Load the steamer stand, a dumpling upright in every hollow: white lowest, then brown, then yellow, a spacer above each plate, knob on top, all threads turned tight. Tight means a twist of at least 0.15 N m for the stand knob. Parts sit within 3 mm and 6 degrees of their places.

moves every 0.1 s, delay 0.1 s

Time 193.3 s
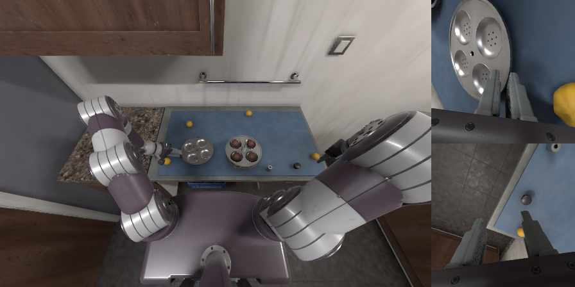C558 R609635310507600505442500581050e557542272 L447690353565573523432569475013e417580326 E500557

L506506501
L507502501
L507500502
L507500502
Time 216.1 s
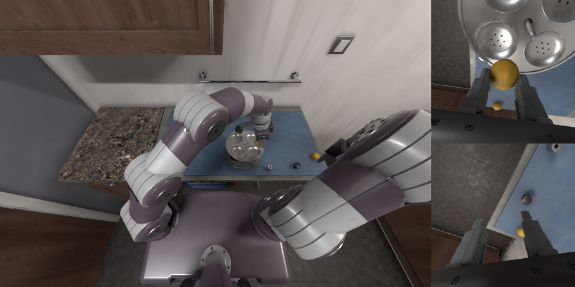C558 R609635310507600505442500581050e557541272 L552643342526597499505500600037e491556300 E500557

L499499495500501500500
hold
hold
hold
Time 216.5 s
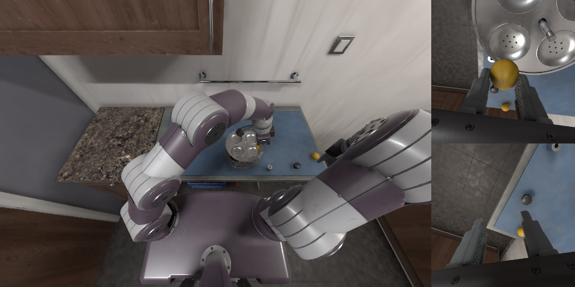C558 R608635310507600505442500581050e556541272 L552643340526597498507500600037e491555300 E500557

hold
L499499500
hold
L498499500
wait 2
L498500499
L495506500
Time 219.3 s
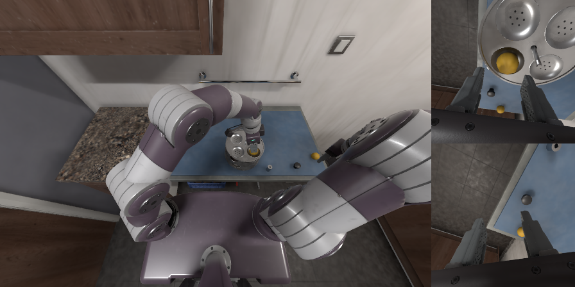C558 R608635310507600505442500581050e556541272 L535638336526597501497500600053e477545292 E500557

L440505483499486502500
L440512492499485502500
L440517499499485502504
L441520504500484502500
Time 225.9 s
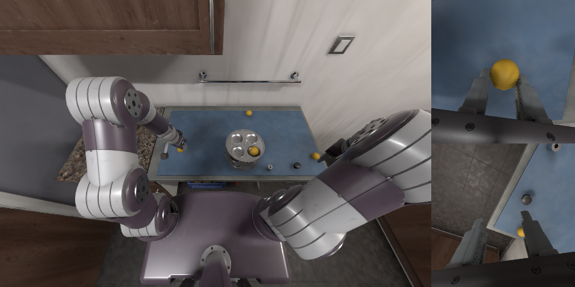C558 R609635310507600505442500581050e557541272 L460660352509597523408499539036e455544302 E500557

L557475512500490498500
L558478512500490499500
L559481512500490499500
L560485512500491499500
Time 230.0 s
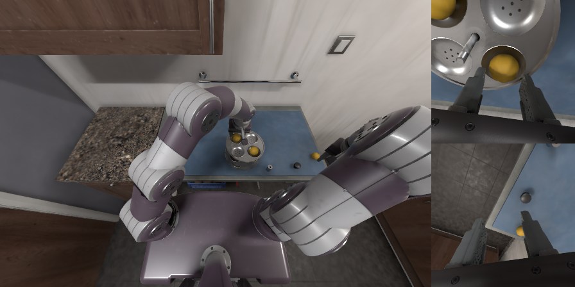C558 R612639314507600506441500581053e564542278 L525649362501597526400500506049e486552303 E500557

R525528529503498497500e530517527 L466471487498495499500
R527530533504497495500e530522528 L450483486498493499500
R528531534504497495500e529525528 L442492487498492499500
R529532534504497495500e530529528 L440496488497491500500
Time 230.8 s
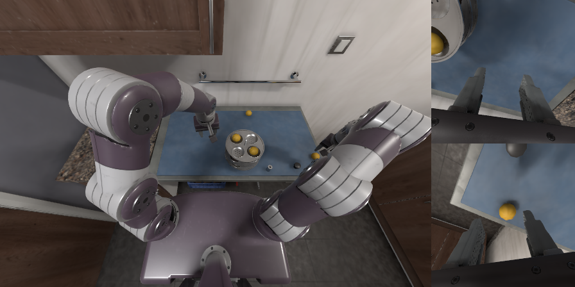C558 R637667342516598514435500576059e589565301 L483637351500598520401504483049e460537288 E500557

R518518520 L440498487497488500500
R512512515502499498500 L440498487497488500500
R506506508 L439497487497488500500e484495492
L439497487497488501500e486496494
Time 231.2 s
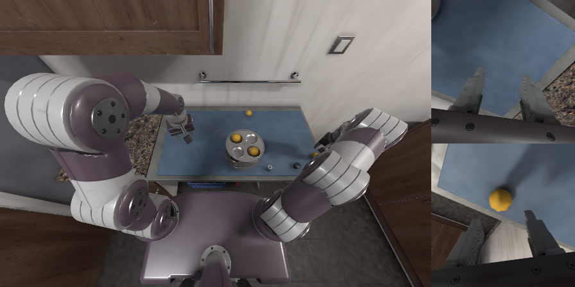C558 R644675351518597517434500575059e593573306 L457636346499599516406504466049e452535283 E500557

L440498487497488501500e487498496
L440498487497488501500e486500498
L440498487497489501500e486501501
L440498488498489501500e484501503
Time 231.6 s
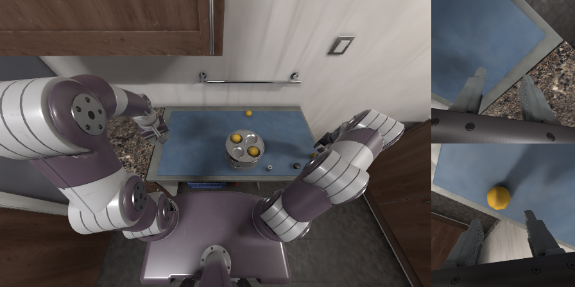C558 R644675351519597517434500575059e594574306 L432636341497599512413503450049e446535282 E500557

L440498488498490501500e483502505
L441498488498491502500e481504506
L445498488498492502500e481504506
L451498489498494502500e481505506
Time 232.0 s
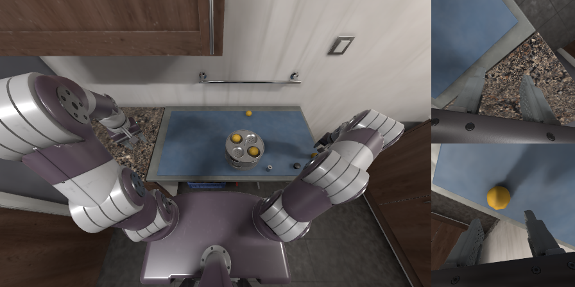C558 R644675351519597517434500575059e594574306 L407635336496600508421502438049e438537284 E500557

L460499491499496501500e483504505
L470499493499497501500e487504503
L483499496e493502502
Le498501500
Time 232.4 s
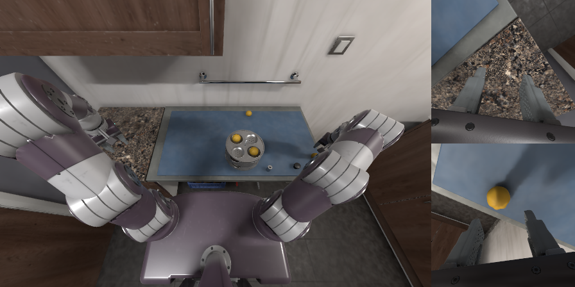C558 R644675351519597517434500575059e594574306 L392634333495600506425501434049e433538286 E500557

hold
hold
R500499499
L499500498
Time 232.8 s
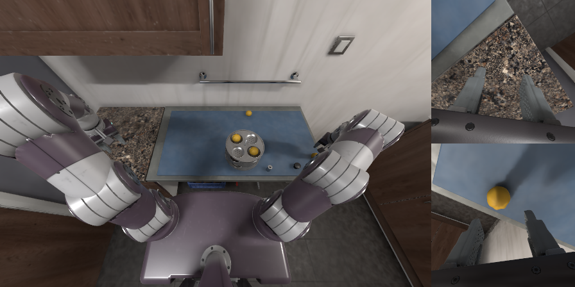C558 R644675351519597517434500575059e594574306 L391634333494600506425500434049e432538286 E500557

hold
L500500498
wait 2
L499500499
hold
R500502499500500500497
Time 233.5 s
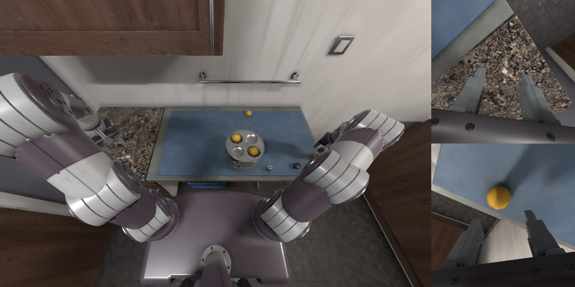C558 R644675351519597517434500575059e594574306 L391634333494600506425500434049e432538286 E500557

R501509498
R502516498
R503522498500500499497
R503524499
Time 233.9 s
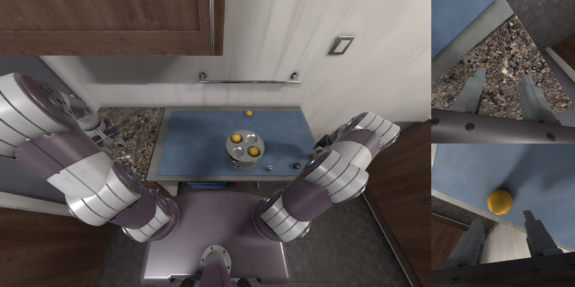C558 R645682351519597517434500575053e596578307 L391634333494600506425500434049e432538286 E500557

R503521500501500500497
R502517501
R501511501500500499497
R501506500
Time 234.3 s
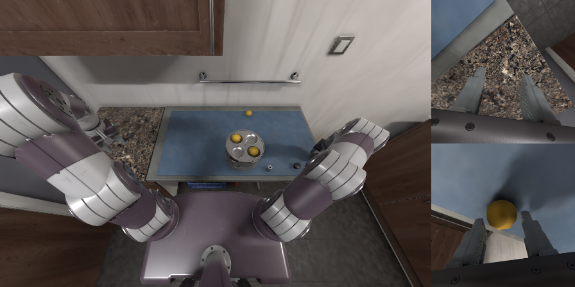C558 R646690351520597517434500575047e598585309 L391634332494600506425500434049e432538286 E500557

hold
R500500499
R499499499501500500497
hold
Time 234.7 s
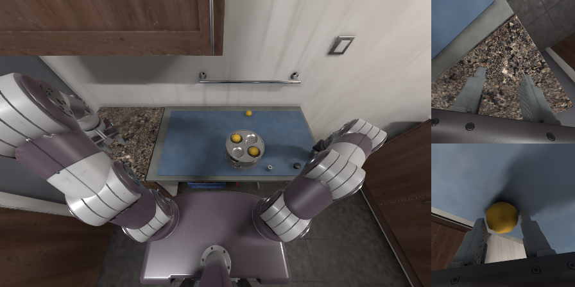C558 R647691351520596517434500575044e598586309 L391634332494600506425500434049e432538286 E500557

R500499499500500500497
R500499499
hold
hold
R499499499500500500497
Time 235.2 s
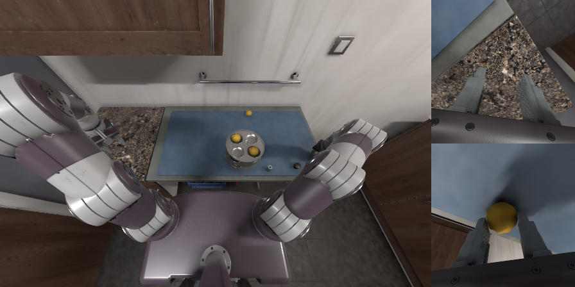C558 R647691351520597517434500575041e599586309 L391634333494600506425500434049e432538286 E500557

R499499499500500500496
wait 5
R500499499500500500497
R500499499500500500496
R500499499500500500509
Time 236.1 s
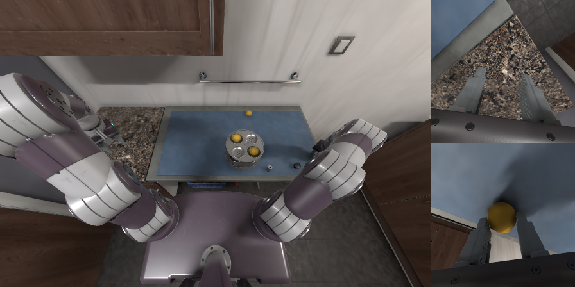C558 R647691351520597517434500575037e599586309 L391634333494600506425500434049e432538286 E500557

R500499499500500500497
hold
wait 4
R498487499500499500500
R495474499499496500500
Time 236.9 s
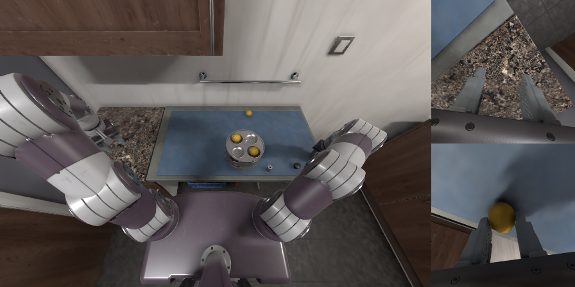C558 R646691351519597517433500575035e598584309 L391634333494600506425500434049e432538286 E500557

R483465497498490500500
R470461496496484500500
R457463495494478501500
R448468494493473501500
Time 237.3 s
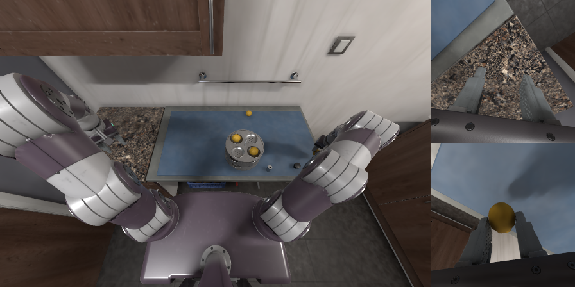C558 R637676350517597516421503561035e589569306 L391634332494600506425500434049e432538286 E500557

R443472494493469501500
R442474493493466502500
R442474493493463503500
R442474493493461503500
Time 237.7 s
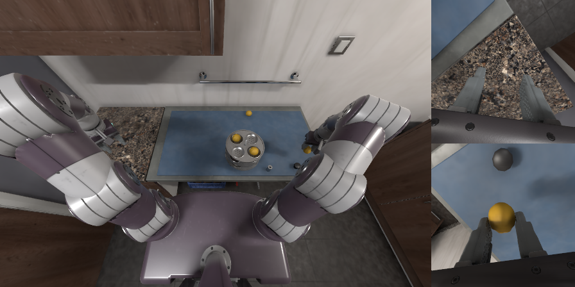C558 R613663348509599512402507517035e575556301 L391634333494600506425500434049e433538286 E500557

R442474493494460504500
R441474493495459505500
R442473493497458505500
R442473493498458506500
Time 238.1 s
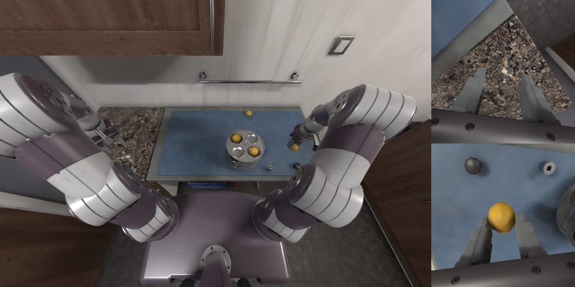C558 R588652346498600507410501457035e562547295 L391634333494600506425500434049e433538286 E500557

R442473493499459507500
R442474493500460507500
R441477493501462507500e481486488 Le500501500
R440481493502464507500e484488491
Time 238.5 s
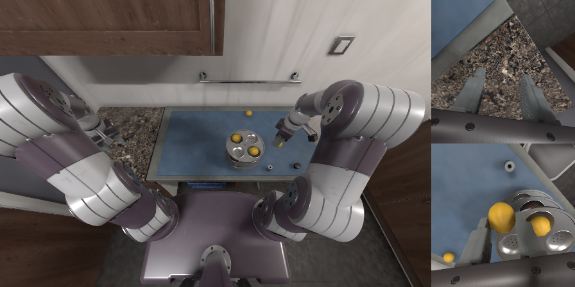C558 R559640343487599501457495410035e553541288 L391634333494600506425500434049e433538286 E500557

R439489493502466507500e485494494
R439498493503469507500e486499498
R443507494503474507500e487502504
R450512494502479506500e488504508
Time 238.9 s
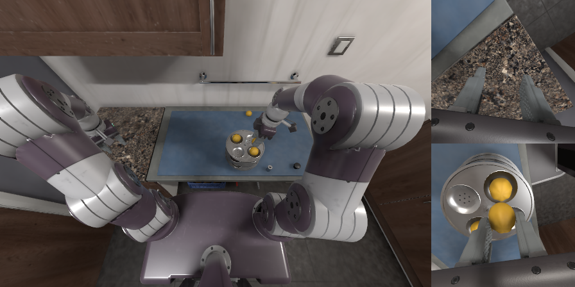C558 R534639340479598497503497400035e546540287 L391635333494600506425500434049e433539286 E500557

R461512495502485505500e490505508
R473510497502490504500e492504507
R485506497e496503504
Re499501501
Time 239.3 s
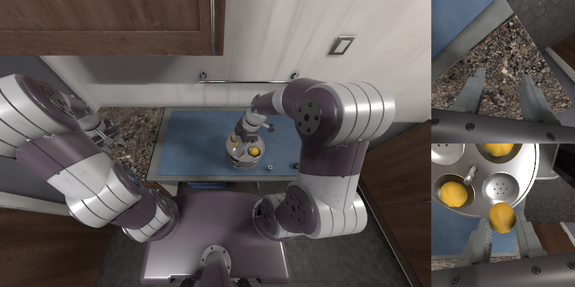C558 R521643339475597495519500402035e543542290 L391635333494600506425500434049e433539286 E500557

hold
hold
hold
hold
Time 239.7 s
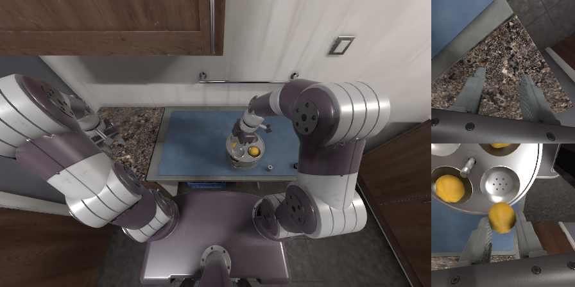C558 R521643339475597495519500402035e543541290 L391635333494600506425500434049e433539286 E500557

R503505500500499500500
R506511500
R508516500
R508519499
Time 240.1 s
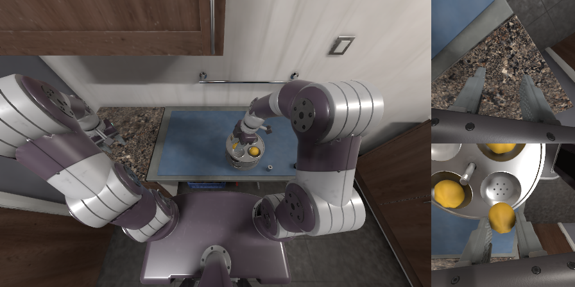C558 R523648339475597495520500402035e543543293 L391635333494600506425500434049e433539286 E500557

R507519499
R505518499
R502513499
R501508499
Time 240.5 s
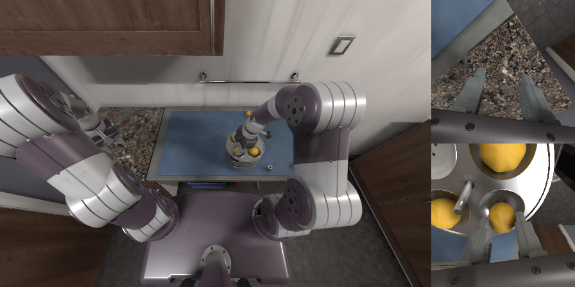C558 R524656339475597495520500402035e543546298 L391635333494600506425500434049e433539286 E500557

R501504499
R501501499500500500515
hold
hold
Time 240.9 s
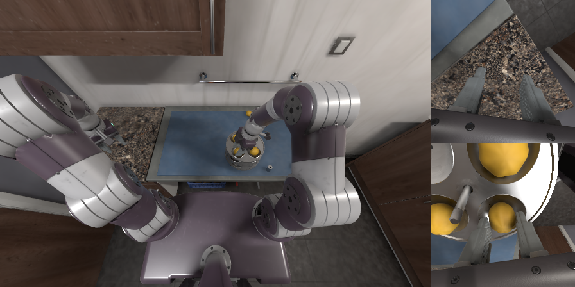C558 R524657339475597494520500402050e543547299 L391635333494600506425500434049e433539286 E500557

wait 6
R501499498
hold
hold
hold
R502488499
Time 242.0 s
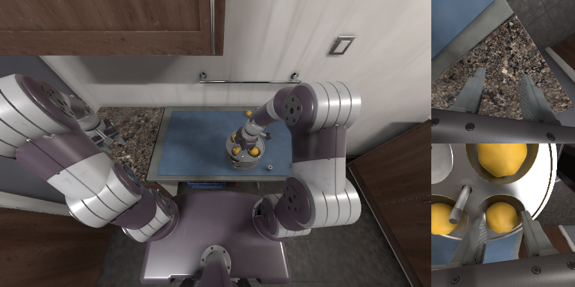C558 R525657339475597495520500402050e543547298 L391635333494600506425500434049e433539286 E500557

R503475500501501500500
R507465503501504500500
R511459509502508500503
R515461524503513499500
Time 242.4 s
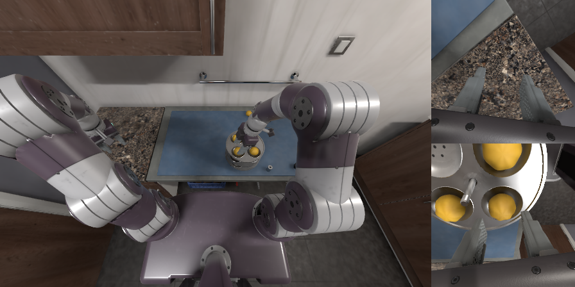C558 R527645340475597497515501401050e545541290 L391635333494600506425500434049e433539286 E500557

R518468540504518499504
R520483550505522500500
R521500555507524501500
R520514554508526502500
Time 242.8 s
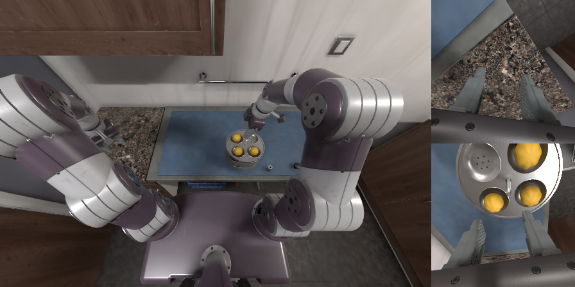C558 R534634359476597511487508401054e547542295 L391635333494600506425500434049e433539286 E500557

R519523552509528504504
R519528550510529505500
R519531549510529507500
R518531548510528509500
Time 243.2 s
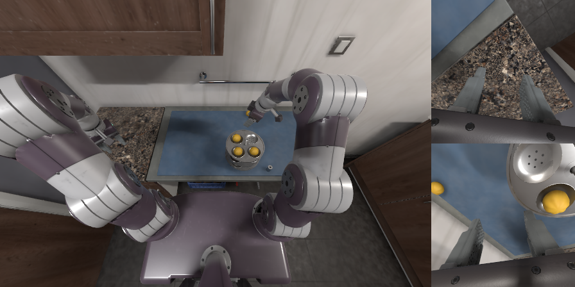C558 R542645381479592532447516417058e550552309 L391635333494600506425500434049e433539286 E500557

R518531548510528510500
R519530548510527511500
R519529548511525511500
R519529547510522511500
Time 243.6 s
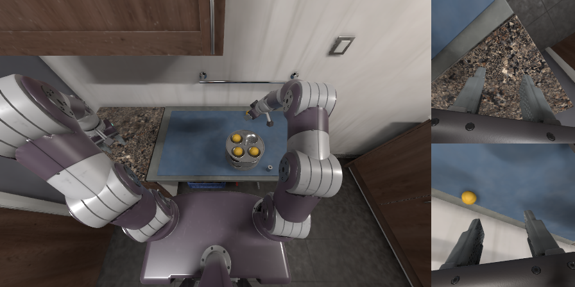C558 R550659403482584552416514447058e554567322 L391635332494600506425500434049e433538286 E500557

R518529546509520512500
R517527543508517511500
R515525537507513509500
R512519529506509506500
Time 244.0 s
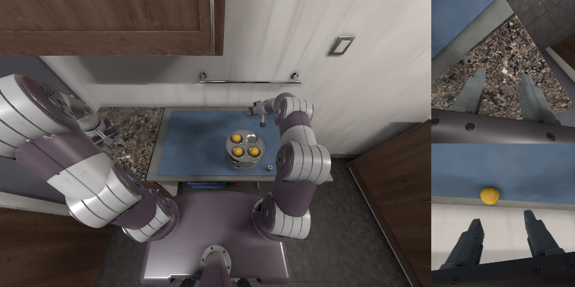C558 R557671423485575565404504473058e558588331 L391635332494600506425500434049e433538285 E500557

R509514521504506504500
R505507511
hold
hold
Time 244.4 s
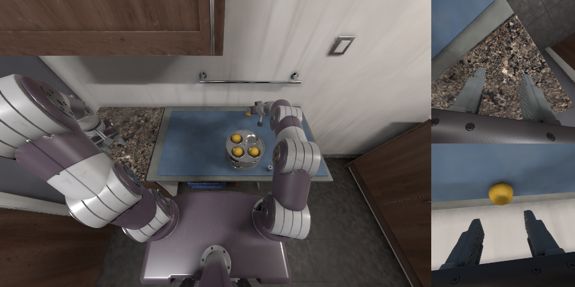C558 R560677430486571569402500480058e559595334 L391635332494600506425500434049e433538285 E500557

hold
R499505502501500500497
R498512506501500500496
R497517509
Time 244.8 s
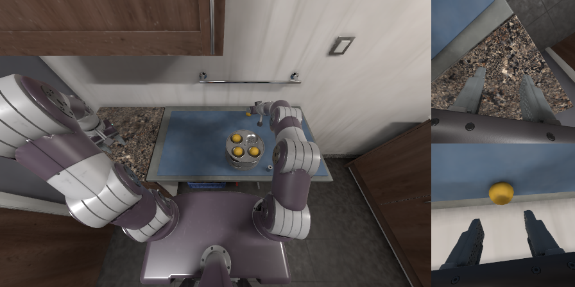C558 R560679432486571570402500480054e558599336 L391634332494600506425500434049e433538286 E500557

R497519510500500500497
R497518511
R498516510500500500497
R499511507
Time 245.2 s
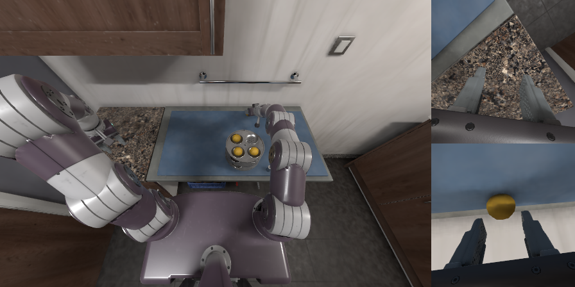C558 R558687436486571569402500480048e558608339 L391635332494600506425500434049e433538285 E500557

R499506505501501500497
R499503502
R500501500
hold
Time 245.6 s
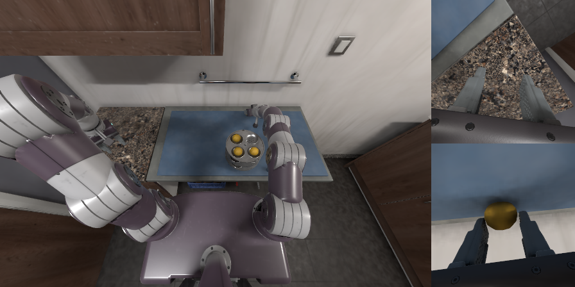C558 R558690439486570570402500481045e558611340 L391635332494600506425500434049e433538285 E500557

hold
R500499499500500500497
hold
R500499499500500500497
